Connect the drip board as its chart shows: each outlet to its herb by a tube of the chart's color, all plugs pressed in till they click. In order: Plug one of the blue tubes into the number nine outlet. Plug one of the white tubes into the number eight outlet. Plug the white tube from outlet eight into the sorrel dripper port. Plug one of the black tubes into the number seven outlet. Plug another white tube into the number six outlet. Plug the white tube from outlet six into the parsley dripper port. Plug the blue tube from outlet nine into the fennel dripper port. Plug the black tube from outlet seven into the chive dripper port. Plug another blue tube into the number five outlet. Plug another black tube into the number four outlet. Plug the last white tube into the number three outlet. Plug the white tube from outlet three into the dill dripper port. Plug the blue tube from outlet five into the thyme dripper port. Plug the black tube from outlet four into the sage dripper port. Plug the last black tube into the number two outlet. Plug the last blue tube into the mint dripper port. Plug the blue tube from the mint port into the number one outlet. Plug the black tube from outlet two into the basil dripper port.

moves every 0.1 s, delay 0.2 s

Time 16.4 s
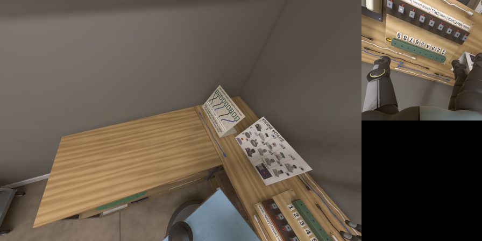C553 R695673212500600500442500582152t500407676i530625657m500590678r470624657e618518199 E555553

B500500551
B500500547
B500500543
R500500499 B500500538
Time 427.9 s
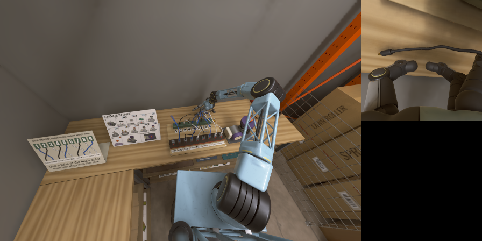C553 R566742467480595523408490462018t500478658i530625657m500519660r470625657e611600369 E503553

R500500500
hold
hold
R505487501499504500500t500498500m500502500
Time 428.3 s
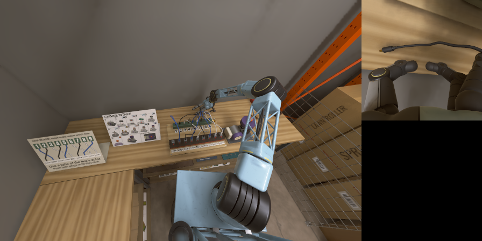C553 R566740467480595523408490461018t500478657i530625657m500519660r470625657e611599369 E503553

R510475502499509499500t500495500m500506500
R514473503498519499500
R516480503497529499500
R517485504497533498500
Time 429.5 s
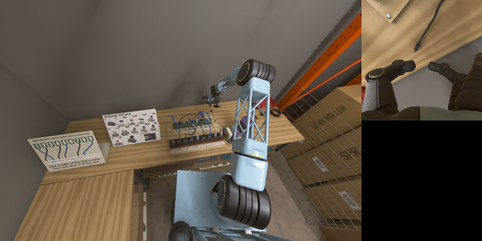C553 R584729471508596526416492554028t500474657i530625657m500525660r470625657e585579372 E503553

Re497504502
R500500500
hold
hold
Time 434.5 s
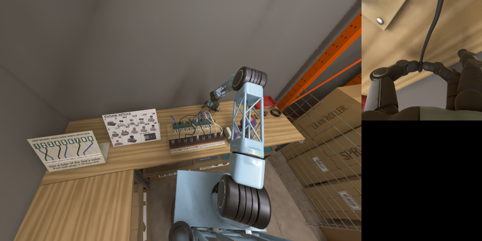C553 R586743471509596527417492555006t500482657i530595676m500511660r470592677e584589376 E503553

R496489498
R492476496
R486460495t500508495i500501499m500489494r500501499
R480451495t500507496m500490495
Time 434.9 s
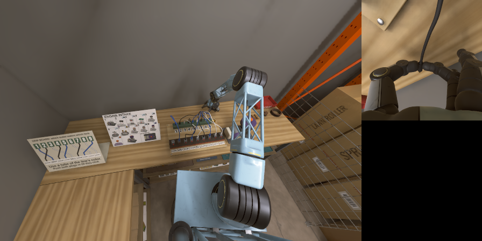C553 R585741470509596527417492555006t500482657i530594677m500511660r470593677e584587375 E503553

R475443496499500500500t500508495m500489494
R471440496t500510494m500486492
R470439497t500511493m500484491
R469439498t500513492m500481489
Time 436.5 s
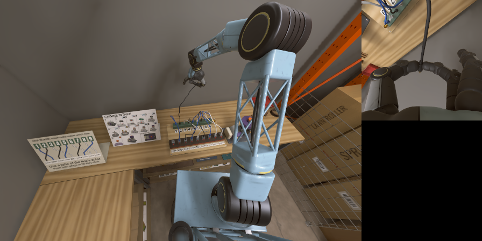C553 R531652453511595529413495550006t500482658i530595676m500511660r470594676e558529338 E503553

R455499454501471480500t500512492i500498501m500483490
R458500457501471479500t500514491i500499500m500480488
R461501459500472477500t500515490m500478487
R463502460498473476500t500517489m500476485
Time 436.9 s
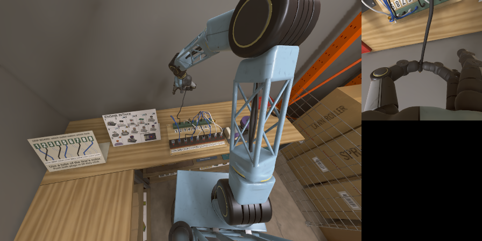C553 R511649433521590538402517513006t500482658i530594677m500511660r470594677e546520325 E503553

R465505462497473475500i500501500r500501499
R468508462497474475500
R471512462496475474500
R473515462495476473500
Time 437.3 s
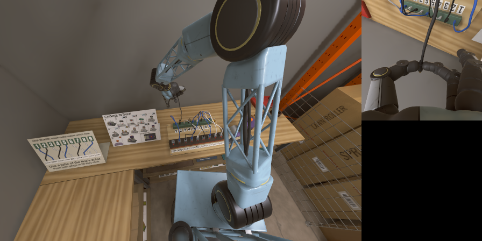C553 R495650416533581549418550472006t500482658i530594677m500511660r470593677e534518319 E503553

R476521463494477472500
R480525464494479472500
R484530465493480471500
R487533466492481470500
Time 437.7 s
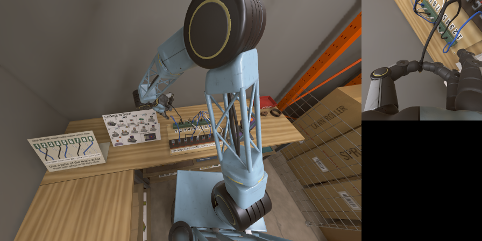C553 R483656400543569558459572444005t500482658i530594677m500511660r470594676e521522320 E503553

R491537467491482470500
R494540468490483470500
R496542470490485470500
R498543471490486470500
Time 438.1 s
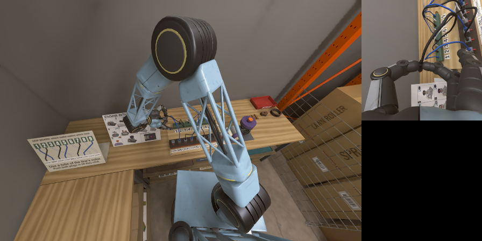C553 R478670385552555565512571430005t500482658i530594677m500511660r470594676e503534325 E503553

R498544471490488471500
R499544470490490472500
R500545472490492474500
R500547473490493477500
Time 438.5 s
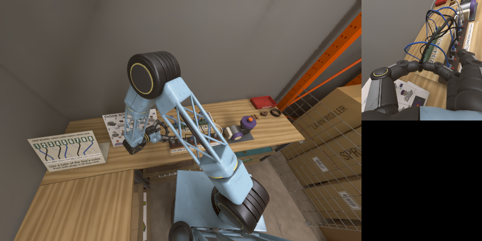C553 R476688372559540570554544429005t500482658i530594677m500511660r470594676e482554330 E503553

R502548477491494479500
R509550490494496484500
R516549505496498490500
R520533517497499495500
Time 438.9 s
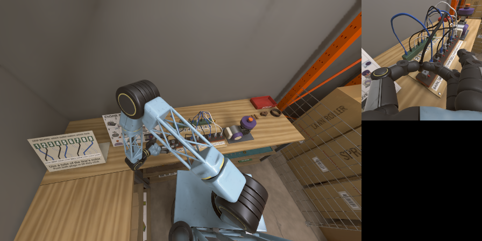C553 R477708360564528572573510432005t500482658i530594677m500511660r470594676e465579331 E503553

R522514522
R519503519
R515500515
R507500509t500516490m500478487r500499501
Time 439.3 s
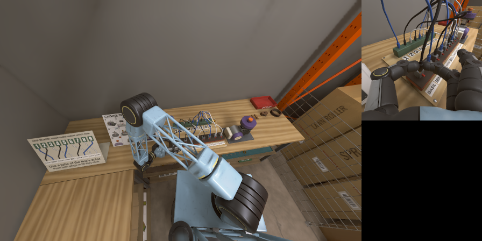C553 R485723366565524572574499433005t500482658i530594677m500511660r470594676e462594336 E503553

R503499503t500513492i500497501m500483491r500497502
Rt500509494i500496501m500488494r500496502
Ri500498501m500489495r500498501
Ri500501500r500501500
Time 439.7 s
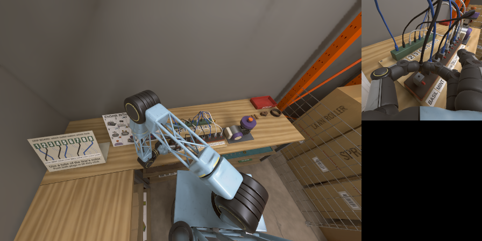C553 R488723370565524572574500433006t500482658i530594677m500511660r470594677e464593339 E503553

Ri500502499r500502499
R500501500
R497505499499499499500
R495508499498499497500
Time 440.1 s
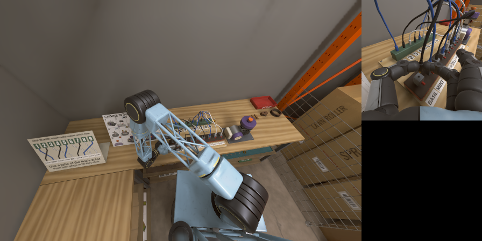C553 R489723370565524572574500433006t500482658i530593677m500512661r470593677e464593339 E503553

R497508500
R499506501i500501500r500501499
R501504500
R501503500499499500500
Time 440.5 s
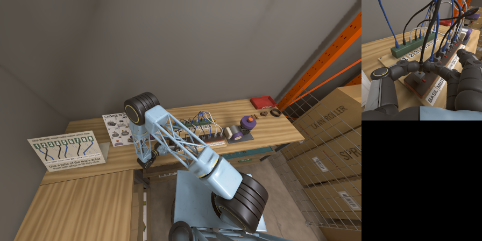C553 R487725370565524572575496434006t500482658i530593677m500512661r470593677e463596339 E503553

R501503500
R501503500500500500500
hold
hold
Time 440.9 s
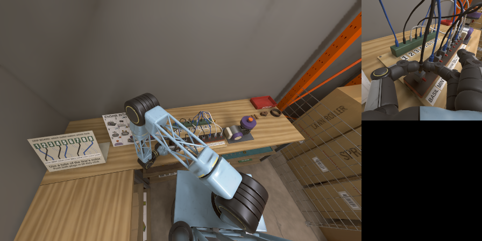C553 R487727370564524573575496434006t500482658i530594677m500512661r470594676e463597339 E503553

R500500500m500487493
Rt500511493i500501499m500484491
Rt500508495i500499500m500488494r500499501
Rt500509495i500500499m500487493r500500501
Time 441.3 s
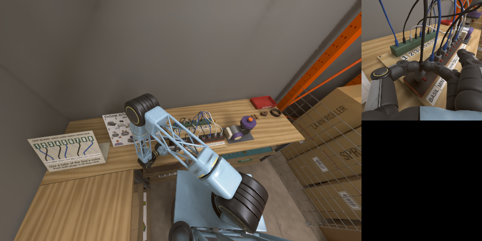C553 R487728370565524573575496434006t500482657i530594677m500512661r470594676e463598339 E503553

Rt500508495m500488494
Ri500501500
Rt500509495m500487493
Rt500508495m500488493
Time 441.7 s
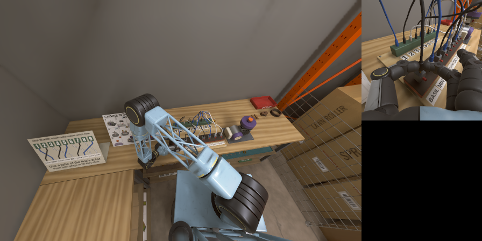C553 R487728370564524573575496434006t500482657i530593676m500512661r470595677e463598339 E503553

Rt500509494m500487492
Rt500508495m500488493
hold
hold
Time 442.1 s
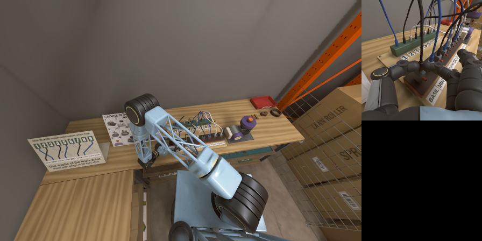C553 R487728370565524572575496434006t500482657i530595676m500512661r470594677e463598339 E503553

R500502500
R500505499
R500507499t500509495m500486492r500500499
R500507499t500511494m500484490
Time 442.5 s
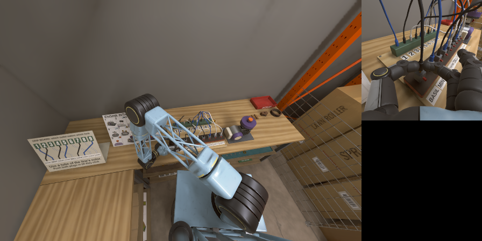C553 R487728370565524573575496434006t500482657i530594676m500511661r470594677e463598339 E503553

R501507499t500513493m500481488
R501508499t500514491m500479486
Rt500516490m500476484
R500505499t500517489m500475482
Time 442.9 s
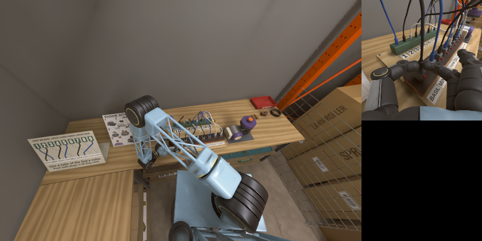C553 R487730370565524573575496434006t500482658i530594676m500511661r470594676e462600339 E503553

R500502499
R501500499
R501499500
hold
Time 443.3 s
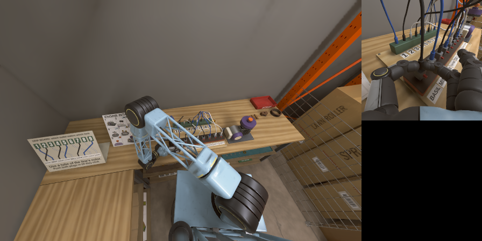C553 R487731370565524573575496434006t500482658i530594676m500511661r470594676e462601339 E503553

Rm500475483
Rt500516490m500476484
Rt500515490m500477484
Rt500507496m500489494
R500500500t500499500m500499500
Rm500501500
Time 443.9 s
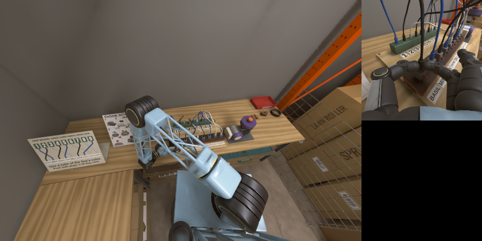C553 R487731370565524572575496434006t500482658i530594676m500511661r470594676e462601339 E503553

Rt500499500
Rt500499500m500502500
Rt500497500i500502499m500503500r500502499
Rt500496500m500505500
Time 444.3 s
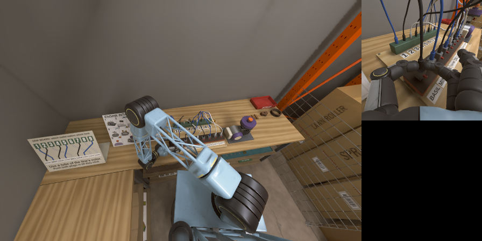C553 R487731370565524572575496434008t500481658i530594676m500512661r470594676e462601339 E503553

Rm500504500
Rt500499500i500514492m500503499r500513493
Rt500501500i500517491r500516491
Rt500503500i500516490m500500499r500521487
